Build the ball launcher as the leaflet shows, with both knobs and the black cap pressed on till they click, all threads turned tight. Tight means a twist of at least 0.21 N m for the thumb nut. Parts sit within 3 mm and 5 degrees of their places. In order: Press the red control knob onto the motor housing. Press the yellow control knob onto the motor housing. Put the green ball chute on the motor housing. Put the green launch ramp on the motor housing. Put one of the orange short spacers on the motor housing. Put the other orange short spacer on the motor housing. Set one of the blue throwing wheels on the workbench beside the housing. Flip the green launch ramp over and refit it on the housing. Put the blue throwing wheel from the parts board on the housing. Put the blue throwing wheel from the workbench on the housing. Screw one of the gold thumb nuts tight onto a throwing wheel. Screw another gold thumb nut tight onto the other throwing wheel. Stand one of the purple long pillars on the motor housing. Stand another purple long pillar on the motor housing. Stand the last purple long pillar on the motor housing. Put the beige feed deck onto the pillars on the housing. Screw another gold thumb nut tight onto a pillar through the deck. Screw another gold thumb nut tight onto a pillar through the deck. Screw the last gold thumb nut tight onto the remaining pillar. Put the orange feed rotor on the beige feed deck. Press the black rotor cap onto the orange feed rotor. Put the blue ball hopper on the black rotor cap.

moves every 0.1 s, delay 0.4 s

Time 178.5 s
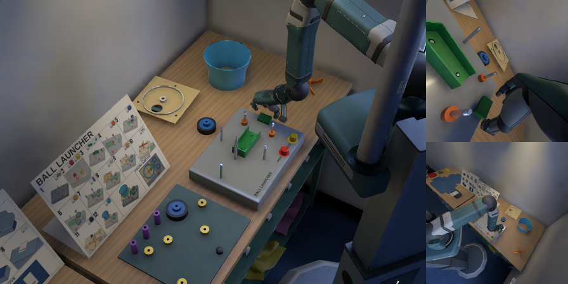C547 R551827587514595528414498551040t515509624i515585625m507544574e572688559

R485476489499496500500i500495500
R475475482499494500500t500503500i500496500
R466478475498493501500t501509499i501491499m500500498
R459482470496493502500t500502500i500497500m500500501
R456486466495494503500t500498500i500503500
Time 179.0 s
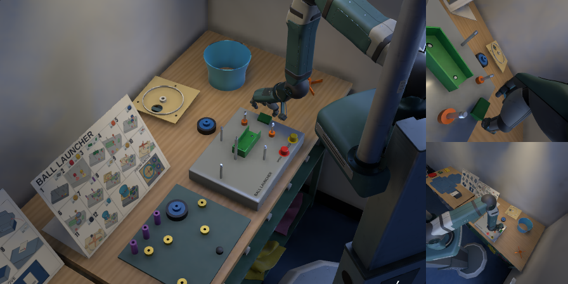C547 R549824586513595528413498550035t515512624i515581625m507544574e571685558

R456489464494495503500
R457493462494495503500
R457495461494495503500
R458497459494495502500
R459498457493496502500
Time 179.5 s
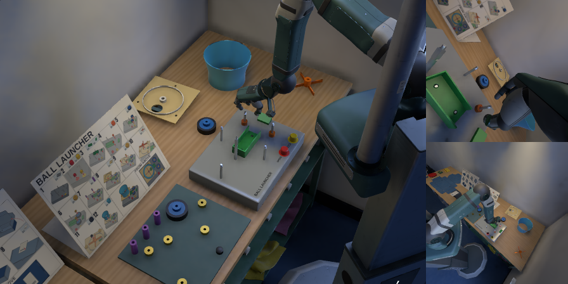C547 R532813574508597524409498540027t515517624i515576625m507543574e564675546

R462500456493496502500
R463502454494496501500
R465503453494495501500
R467505452494495501500
R469507451495495501500
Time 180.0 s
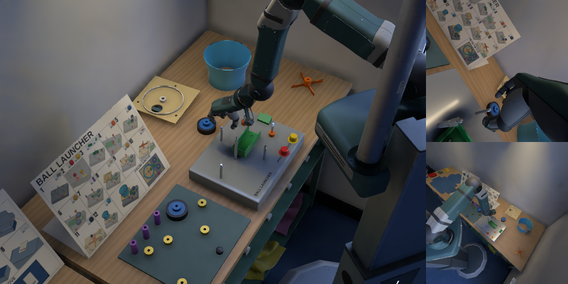C547 R511811554503599514406498533032t515515624i515579625m507544575e554673532

R470509450495494501500
R472510449496493500500
R474513449497493500500
R476516449498492500500
R478520451499491500500
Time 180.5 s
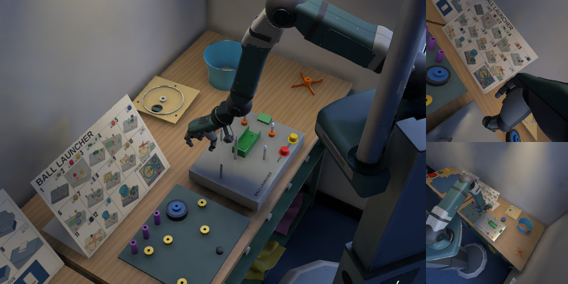C547 R494813531501600504403500525032t515515624i515579625m507544575e546676517

R482523458500491501500
R487525466500493501500
R492525478
R496522488500498500500
R499517495
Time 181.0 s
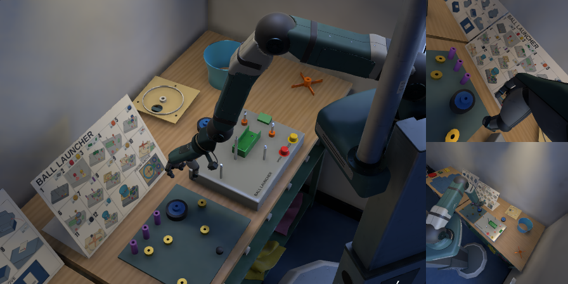C547 R481821506501600500401501512032t515515624i515579625m507544575e540686503

R500511498
R500505499500500501500
hold
R500500500
hold
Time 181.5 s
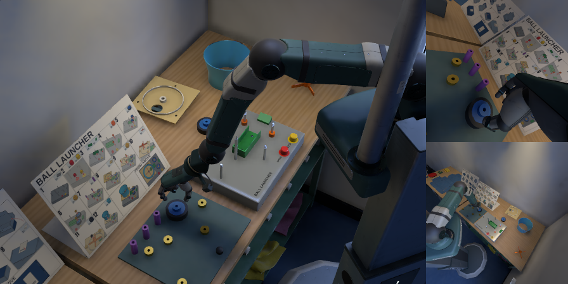C547 R476832496501600500400501504032t515515624i515579625m507544575e538698497

hold
R501506500t500505500i500495500
R502512499
R502515499
R501513500t500504500i500496500
R500510500i500496500
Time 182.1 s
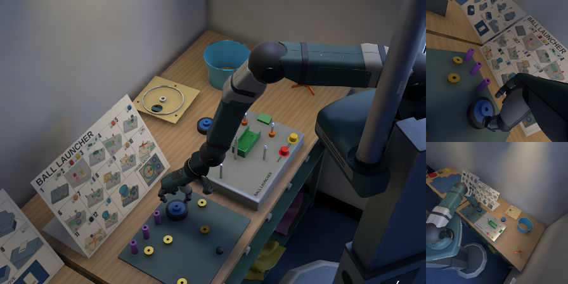C547 R476834495500600500400500504032t515515624i515579625m507544575e538699497

R500506500i500496500
Rt500503500i500496500
Ri500496500
Rt500503500i500496500
Rt500503500i500496500
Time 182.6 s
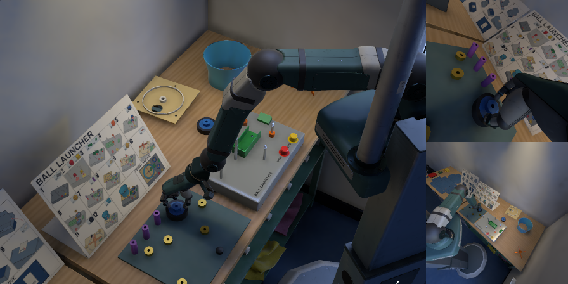C547 R477840495500600500400500504022t515521624i515572625m507544575e537705497

Ri500498500
Rt500501500i500497499
R501495500t500508498i501490497m500500497
R501488502500501500500t501515496i502484495
R504479507500502500500t501517496i502484495m500500497
R508473514500503500500i502486496m500500497
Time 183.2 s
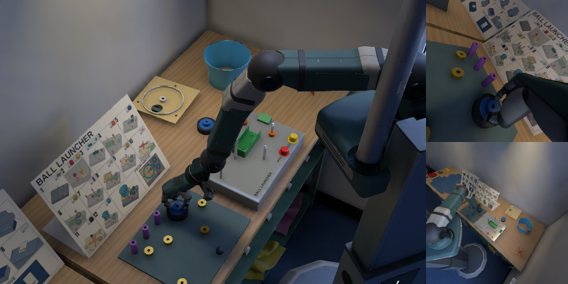C547 R477841495500600500400500504017t516524624i515568626m507544575e537706496

R515469524500505500500i502486496m500500497
R521469534500507500500m500500497
R526471541500509500500i502485495m500500497
R528474544500510500500m500500497
R529477546500510500500
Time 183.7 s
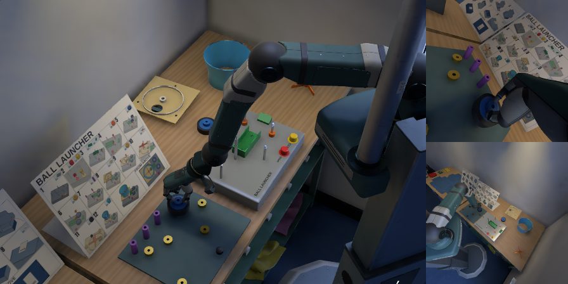C547 R478833498500600500400500506011t515528624i516563624m507544571e538698498

R529480547500510499500m500500497
R529482547500511499500
R530483548500511500500
R530485549501512500500m500501498
R531486550501512500500
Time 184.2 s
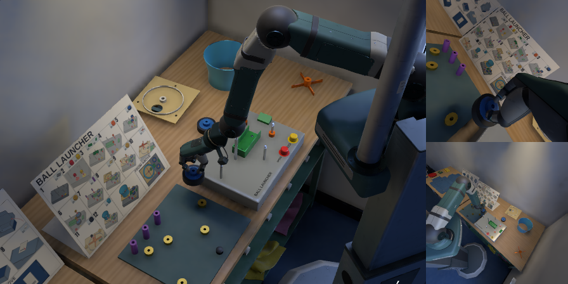C547 R491819517499600500402499522011t515528624i515563624m507544566e543682510

R531488550500512499500
R531488550500513499500
R531490550500513500500
R532492550501513500500
R533495551501513500500
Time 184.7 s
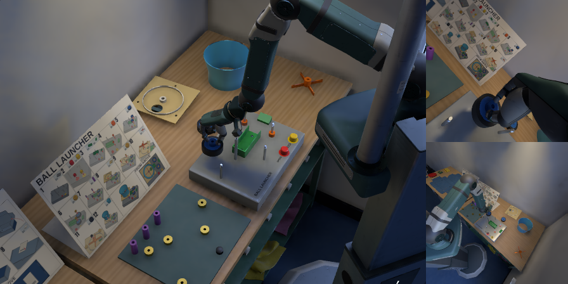C547 R506811540499600500409499541011t515528624i515563624m507545563e551672525

R532496550500513500500
R528500545500512499500
R524504539500509499500
R519510528501507500500
R512513518501504500500
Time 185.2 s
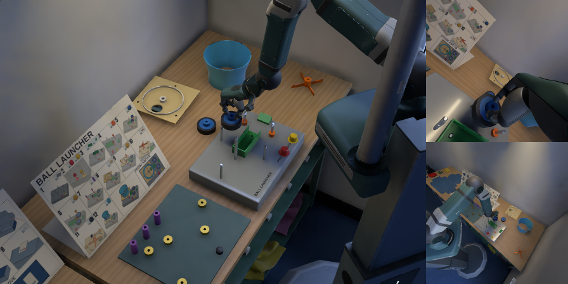C547 R521807565499600500420499560011t515528624i515563624m507545563e562668539

R507513508
R503509504
R501506501
hold
hold
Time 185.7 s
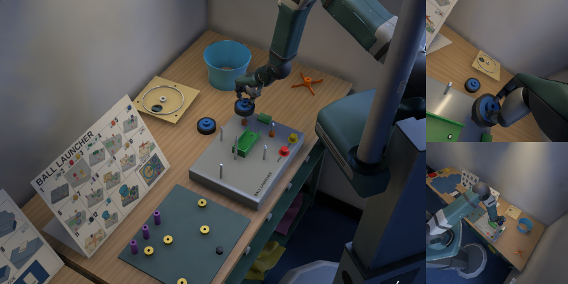C547 R532810581500600500430500572011t515528624i515563624m507545563e568671549

hold
R501500500499501501500
R501501501499503501500
R501503502498503501500
R500504502
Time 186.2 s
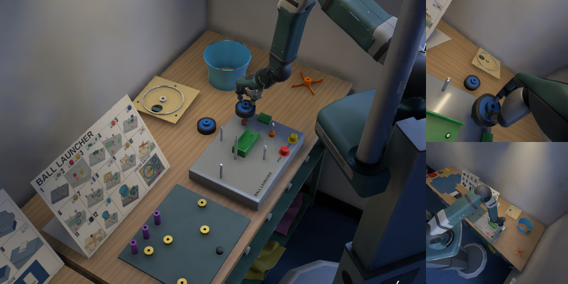C547 R532813582500600501430500572011t515528624i515563624m507545563e568674550

R500505501
R500505500
R500505500
R500505500
R500506500
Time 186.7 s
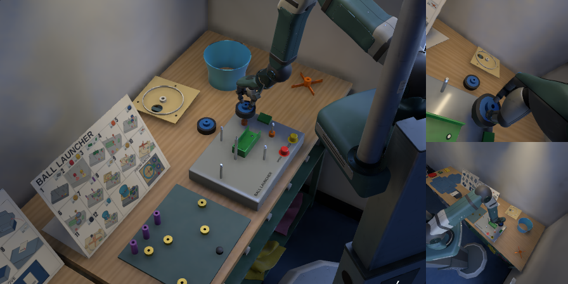C547 R532814583499600499433500574011t515528624i515563624m507545563e568675551

R501506500
R500499500
hold
R500496500
hold
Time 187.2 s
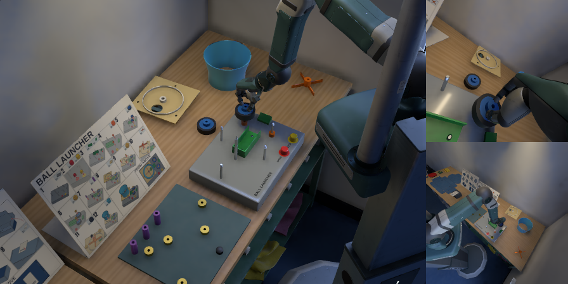C547 R532816583499600499433500574011t515528624i515563624m507545563e567678552

hold
hold
hold
R501502499
R500504500
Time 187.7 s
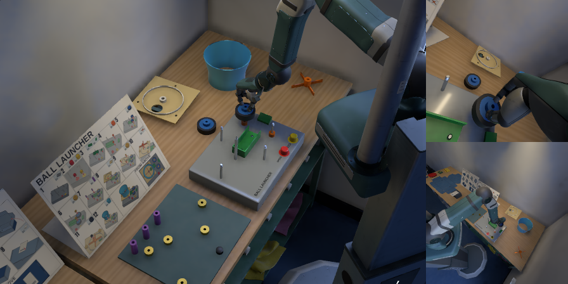C547 R532816583499600499433500574011t515527624i515563624m507545563e568677551

R500505500
R500505500
R500505500
R500505500
R500505500
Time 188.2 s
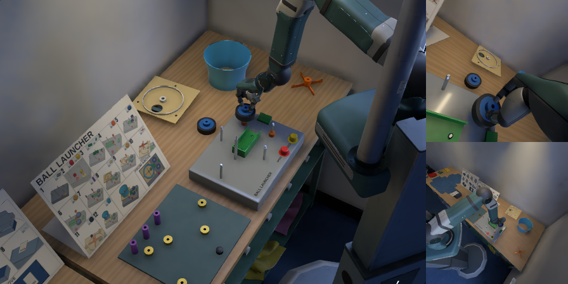C547 R532817583499600499433500574011t515527624i515563624m507545563e567678552

R501505500
R500505500
R500505500
R500505500
R500505500
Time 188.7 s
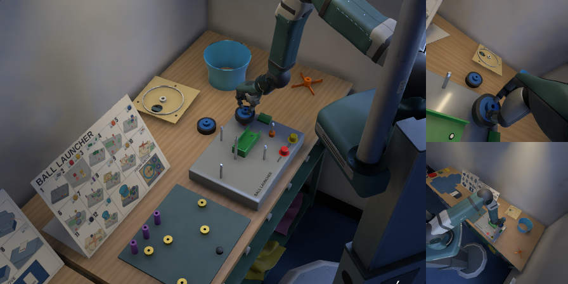C547 R532820583499600499433500574011t515527624i515563624m507545563e567681552

R500504500
R500504500
R501505500
R501505500
R500504500
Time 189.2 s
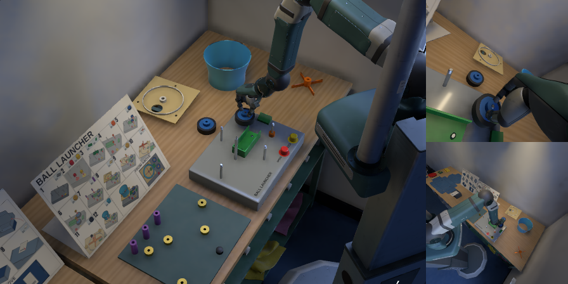C547 R532823583499600499433500574011t515527624i515563624m507545563e566684553

hold
hold
R500500500
hold
hold
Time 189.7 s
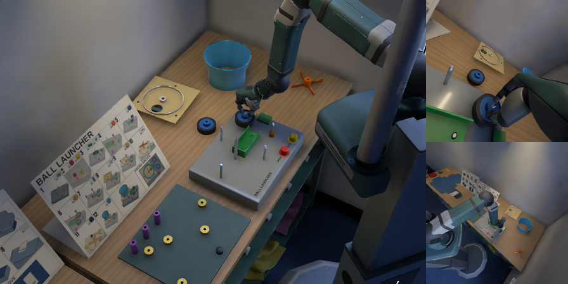C547 R532825583499600499433500574011t515527624i515563624m507545563e566686553

hold
R500500500
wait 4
Rt500508498i501493498
R500502500t500499500i500499500
Rt500498500i500502500
Rt500496500i500504500
Rt500494500i500508500m500499503
Rt500494500i500509500m500499507
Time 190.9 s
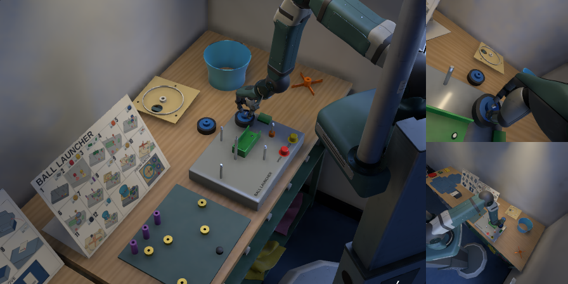C547 R532825583499600499433500574012t515527624i515563624m507545563e566685553

Ri500506501m500498507
Ri500503501m499500506
R500495500m499500505
R498486500
R489481502501498500500
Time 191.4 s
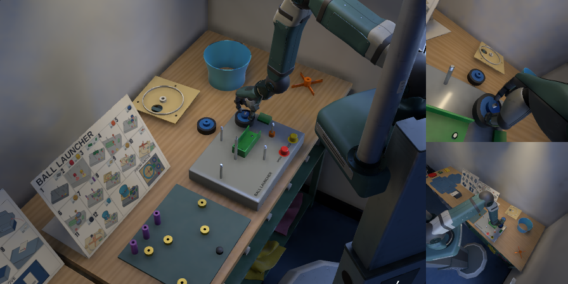C547 R532825583499600499433500574021t515521624i515571625m507544566e566686553

R476480505501497500500m500500501
R470488506500496500500
R473500506500497500500
R484507503
R493504501
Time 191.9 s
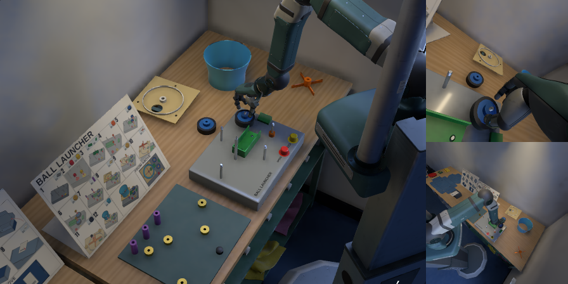C547 R531821583499600499432500573025t515519624i515574626m506543573e566682552

hold
hold
hold
R491503502500499500500t500496501i500505500
R483507504500498500500
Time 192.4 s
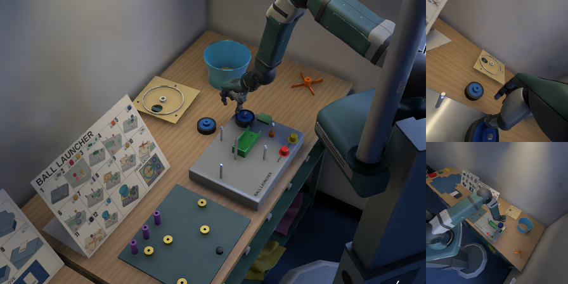C547 R520820585499600499429500570025t515519624i515574626m506543574e563683550

R473513505500496499500
R468519506501495499500
R465522507501495500500
R467523507501496500500
R474521505
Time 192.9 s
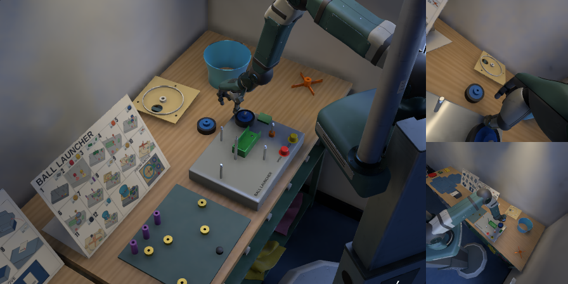C547 R517821586499600499428500570029t515516625i515578626m506543574e562685549

R483518503
R491513501500499501500
R497509500
R500505500
hold
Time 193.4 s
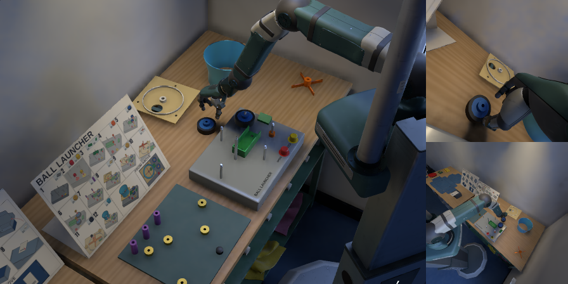C547 R501831589500600500423500564031t515515625i515579626m506543574e557701548

R500501501500500500500
hold
R500500500
hold
R500501500t501507500i500495500
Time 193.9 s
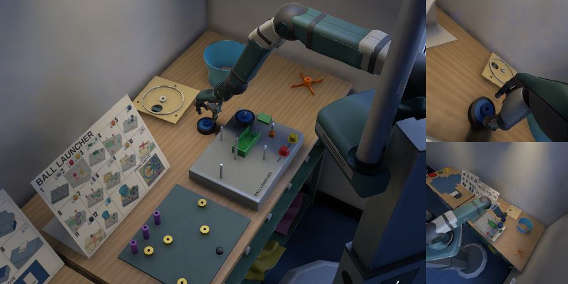C547 R499836590500600500423500564031t515515625i515579626m506543574e557706547

R500506500
R501512500t500507500i500495500
R501514500t500506500i500494500
R500513500i500494500
R500510500t500505500i500494500
R500506500t500505500i500494500
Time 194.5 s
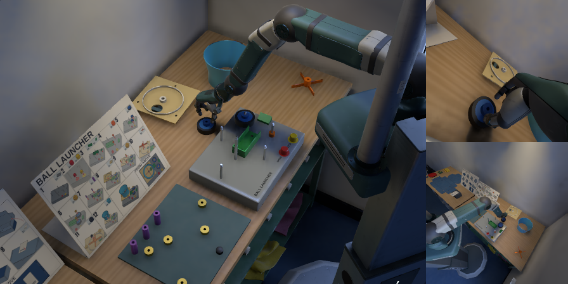C547 R499837590500600500423500564024t515520625i515575626m506543574e557707547

Rt500506500i500494500
R500501500t500501500i500494500
Rt500504499i500496499
Rt500511497i501490497m500500498
Rt501519494i502484494m500500497
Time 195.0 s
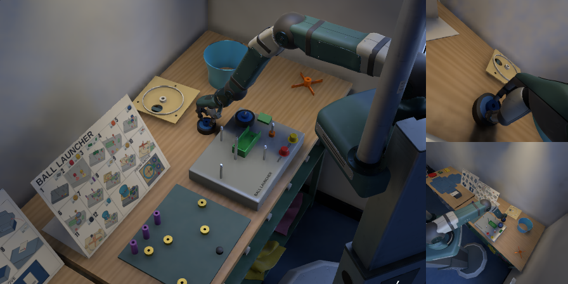C547 R499842590500600500423500564013t515527625i515567626m506543574e557713547

R500500500t502521494i503482494m500500497
R500495500i503481494m500500497
R501488500m500500497
R502477500m500500497
R505468499
R511458496500501500500t501520494m500500497
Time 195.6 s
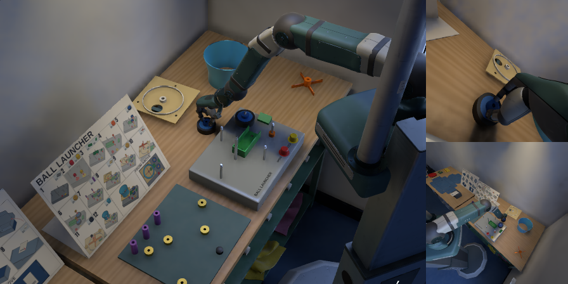C547 R499842590500600500423500564010t515529625i515564625m506543571e557713547

R519454493
R529455490500502500500m500500497
R537460487500503500500
R544467484499504499500m500501498
R548474482499504499500
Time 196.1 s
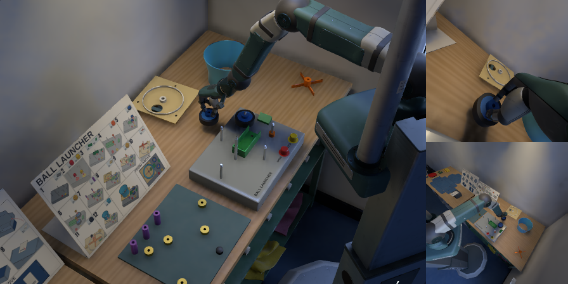C547 R502828589499600500423499564010t515529625i515564626m506543567e557699547

R551482481500504499500
R553487481500505500500
R554493481499506499500
R553497481499506499500
R549502483500505499500
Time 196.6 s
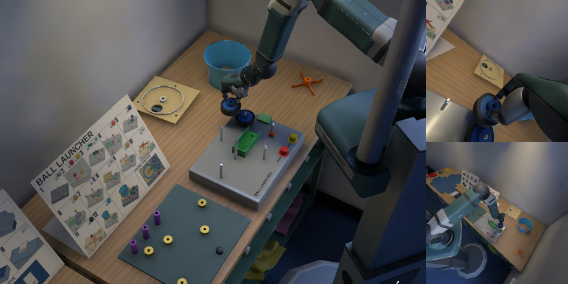C547 R522810581499600500427499568010t514529625i515564626m506544564e564675547

R542505486500505500500
R532508490500504500500
R522510493500503499500t503520494m500501499
R512510497
R505509499
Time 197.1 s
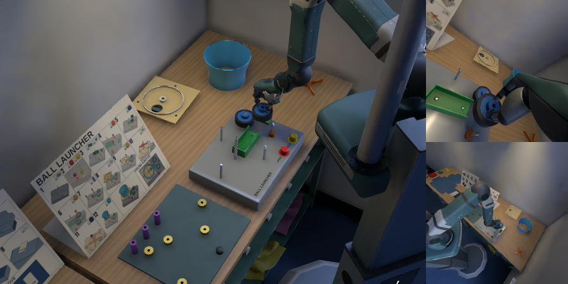C547 R548808572499600501434499575010t514529625i515564626m506544563e572667549

R501506500500501500500
hold
hold
hold
R500500500500501500500
